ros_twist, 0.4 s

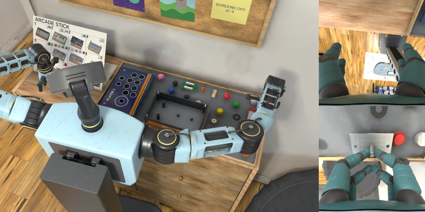R 473 -573 84, 0 0 -100, 100 -6 0, 2, tips 19 -9 130, 19 9 131, -19 5 130, -19 -5 130. L 331 354 161, 0 0 -100, 0 -100 0, 112, tips 19 66 131, 19 -66 131, -19 -66 131, -19 66 131. Base. Camera -392 -354 1227, 57 17 -81, 26 -96 -1

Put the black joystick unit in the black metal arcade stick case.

right_twist: {linear: {x: 0.002, y: 0.003, z: 0.068}, angular: {x: 0.00, y: 0.00, z: 0.00}}
right_gripper: {position: 0.000}
right_thumb: {thumb_x: 0.000, thumb_y: 0.000, thumb_z: 0.000}
right_index: {index_x: 0.000, index_y: 0.000, index_z: 0.000}
right_middle: {middle_x: 0.000, middle_y: 0.000, middle_z: 0.000}
right_ring: {ring_x: 0.000, ring_y: 0.000, ring_z: 0.000}
left_twist: {linear: {x: 0.000, y: 0.000, z: 0.000}, angular: {x: 0.00, y: 0.00, z: 0.00}}
left_gripper: {position: 0.112}
left_thumb: {thumb_x: 0.000, thumb_y: 0.000, thumb_z: 0.000}
left_index: {index_x: 0.000, index_y: 0.000, index_z: 0.000}
left_middle: {middle_x: 0.000, middle_y: 0.000, middle_z: 0.000}
left_ring: {ring_x: 0.000, ring_y: 0.000, ring_z: 0.000}
cmd_vel: {linear: {x: 0.000, y: 0.000}, angular: {z: 0.000}}
